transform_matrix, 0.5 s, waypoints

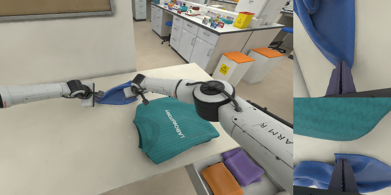R 673 85 840, 49 21 -85, -41 91 0, 3. L 654 309 840, 55 4 -83, -83 -7 -55, 2. Base. Head 0 46. Camera 150 0 1373, 70 0 -72, 0 -100 0
right matrix: -0.774 -0.405 0.487 0.673 -0.346 0.914 0.212 0.085 -0.531 -0.004 -0.847 0.840; gripper: 0.003
left matrix: 0.076 -0.830 0.552 0.654 -0.997 -0.066 0.038 0.309 0.005 -0.554 -0.833 0.840; gripper: 0.002
base: 0.000 0.000 0.000
head: 0.000 0.801

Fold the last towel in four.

right matrix: -0.772 -0.411 0.485 0.671 -0.350 0.911 0.216 0.087 -0.531 -0.003 -0.848 0.838; gripper: 0.006
left matrix: 0.079 -0.833 0.548 0.651 -0.997 -0.068 0.041 0.313 0.003 -0.549 -0.835 0.838; gripper: 0.006
base: 0.000 0.000 0.002
